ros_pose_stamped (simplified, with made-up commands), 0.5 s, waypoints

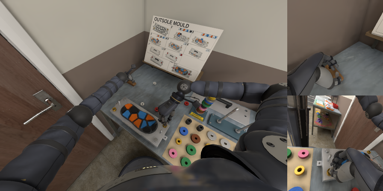R 316 -200 85, -28 -1 -96, -16 99 4, 7, tips 15 34 124, 24 57 126, 6 54 126, -10 43 56, -22 42 51. L 737 -78 60, 18 -51 -84, -94 -34 0, 27, tips 15 -26 125, 24 -69 125, 6 -68 125, -10 -40 66, -22 -39 60. Base. Head -14 52. Camera 123 -19 630, 60 -15 -79, -25 -97 0
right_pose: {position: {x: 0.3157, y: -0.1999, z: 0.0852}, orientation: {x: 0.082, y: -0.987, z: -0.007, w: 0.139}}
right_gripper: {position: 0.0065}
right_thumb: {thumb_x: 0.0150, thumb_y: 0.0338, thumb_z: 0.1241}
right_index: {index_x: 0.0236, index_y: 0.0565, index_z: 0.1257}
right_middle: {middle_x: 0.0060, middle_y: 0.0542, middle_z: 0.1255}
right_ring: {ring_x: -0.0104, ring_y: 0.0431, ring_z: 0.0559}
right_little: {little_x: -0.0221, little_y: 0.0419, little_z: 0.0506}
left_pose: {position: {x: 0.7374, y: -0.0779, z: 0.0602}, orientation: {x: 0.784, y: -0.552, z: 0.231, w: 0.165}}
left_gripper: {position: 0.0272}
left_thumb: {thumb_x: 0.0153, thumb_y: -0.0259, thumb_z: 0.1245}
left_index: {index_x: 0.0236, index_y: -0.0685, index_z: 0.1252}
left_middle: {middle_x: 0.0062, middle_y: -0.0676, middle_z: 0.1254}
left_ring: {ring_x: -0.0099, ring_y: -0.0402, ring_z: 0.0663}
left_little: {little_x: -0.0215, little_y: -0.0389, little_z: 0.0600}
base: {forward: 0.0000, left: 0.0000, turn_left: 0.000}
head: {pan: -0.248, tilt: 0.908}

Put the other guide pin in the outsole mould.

right_pose: {position: {x: 0.3171, y: -0.1997, z: 0.0756}, orientation: {x: 0.083, y: -0.987, z: -0.015, w: 0.137}}
right_gripper: {position: 0.0000}
right_thumb: {thumb_x: 0.0153, thumb_y: 0.0420, thumb_z: 0.1220}
right_index: {index_x: 0.0227, index_y: 0.0523, index_z: 0.1249}
right_middle: {middle_x: 0.0058, middle_y: 0.0488, middle_z: 0.1230}
right_ring: {ring_x: -0.0107, ring_y: 0.0430, ring_z: 0.0557}
right_little: {little_x: -0.0216, little_y: 0.0417, little_z: 0.0507}
left_pose: {position: {x: 0.7382, y: -0.0774, z: 0.0392}, orientation: {x: 0.783, y: -0.552, z: 0.232, w: 0.165}}
left_gripper: {position: 0.0116}
left_thumb: {thumb_x: 0.0154, thumb_y: -0.0347, thumb_z: 0.1245}
left_index: {index_x: 0.0236, index_y: -0.0604, index_z: 0.1252}
left_middle: {middle_x: 0.0062, middle_y: -0.0582, middle_z: 0.1254}
left_ring: {ring_x: -0.0098, ring_y: -0.0403, ring_z: 0.0659}
left_little: {little_x: -0.0211, little_y: -0.0389, little_z: 0.0603}
head: {pan: -0.247, tilt: 0.908}
